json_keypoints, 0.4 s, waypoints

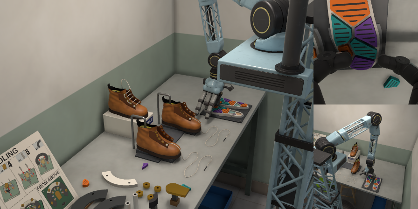R 421 -269 37, 7 2 -100, 2 100 2, 40, tips 0 -34 158, 30 113 166, 0 30 160, -30 113 166. Camera -323 1329 945, 51 -74 -45, -83 -55 -3
{"arm": {"points": [412.6, -270.9, 156.9, 420.1, -298.7, 36.6, 421.1, -238.4, 37.8], "thumb": [0.0, -34.0, 158.0], "index": [30.3, 113.0, 166.0], "middle": [0.0, 29.6, 160.3], "ring": [-30.3, 113.3, 165.6]}}

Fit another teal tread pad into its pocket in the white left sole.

{"arm": {"points": [432.4, -259.0, 172.9, 446.6, -285.9, 52.4, 430.7, -223.8, 53.8], "thumb": [0.0, -34.9, 157.5], "index": [30.3, 124.6, 157.7], "middle": [0.0, 32.1, 160.3], "ring": [-30.3, 124.0, 157.1]}}
